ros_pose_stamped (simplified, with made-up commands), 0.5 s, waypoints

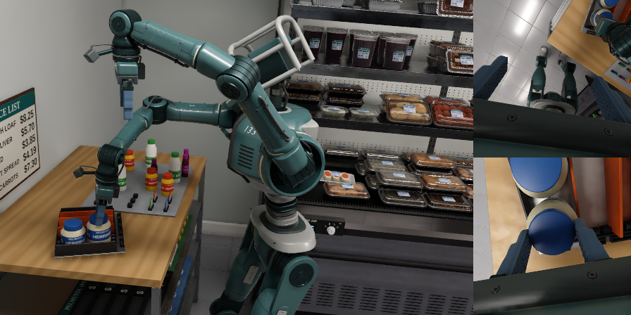R 552 -77 113, 18 -1 -98, -1 -100 1, 56. L 482 124 520, 0 0 -100, 0 -100 0, 110. Base. Camera 573 1338 850, -29 -89 -35, -96 28 7
right_pose: {position: {x: 0.5517, y: -0.0773, z: 0.1129}, orientation: {x: 0.996, y: -0.007, z: 0.092, w: 0.003}}
right_gripper: {position: 0.0559}
left_pose: {position: {x: 0.4818, y: 0.1239, z: 0.5198}, orientation: {x: 1.000, y: 0.000, z: 0.000, w: 0.000}}
left_gripper: {position: 0.1100}
base: {forward: 0.0000, left: 0.0000, turn_left: 0.000}

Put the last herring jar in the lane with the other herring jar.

right_pose: {position: {x: 0.5515, y: -0.0773, z: 0.0975}, orientation: {x: 0.995, y: -0.007, z: 0.097, w: 0.000}}
right_gripper: {position: 0.0709}
left_pose: {position: {x: 0.4809, y: 0.1239, z: 0.5202}, orientation: {x: 1.000, y: 0.000, z: 0.000, w: 0.000}}
base: {forward: -0.0004, left: 0.0001, turn_left: 0.000}
